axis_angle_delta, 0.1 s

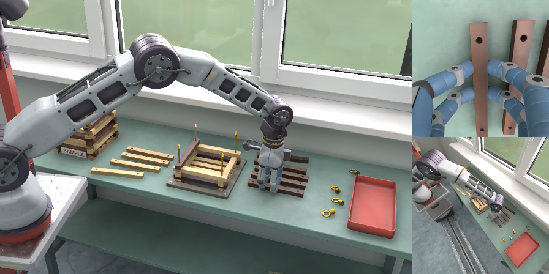R 947 314 736, 0 1 -100, 20 98 1, 12, tips 19 -14 146, 18 14 146, -18 14 145, -18 -14 145. Base. Camera 932 -828 1584, -13 85 -52, 99 16 0

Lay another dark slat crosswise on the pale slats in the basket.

position: 0.0 0.0 0.6; rotation: 0.00 0.00 1.00 0.5; gripper: 0.0; thumb: 0.0 1.8 -0.9; index: 0.0 -2.6 -1.4; middle: 0.0 -2.4 -1.2; ring: 0.0 2.4 -1.2
base: 0.0 0.0 0.0
